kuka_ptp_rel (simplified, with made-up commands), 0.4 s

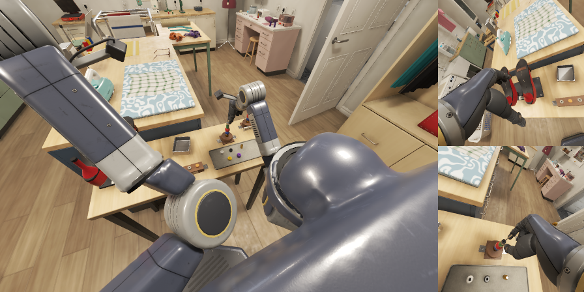R joints 61 41 -35 101 22 -94 26, 490 -442 134, 11 14 -98, 79 -62 0, 3, tips 15 33 124, 15 61 125, 7 43 74, -10 40 66, -22 39 60. L joints -69 90 48 86 -78 -96 -12, 494 -13 344, 0 0 -100, -100 0 0, 96, tips 15 12 123, 21 -106 124, 4 -106 125, -13 -107 122, -28 -104 102. Torso joints 541. Camera 93 -51 598, 50 -41 -76, -63 -77 0

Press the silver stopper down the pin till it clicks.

R: PTP_REL {A1 -0.32, A2 0.29, A3 -0.09, A4 -0.19, A5 -0.01, A6 -0.23, A7 -0.02}
R: GRIP(0.0)
R: SET_thumb({thumb_x 0.2, thumb_y 4.9, thumb_z 0.1})
R: SET_index({index_x 0.2, index_y -3.4, index_z 0.1})
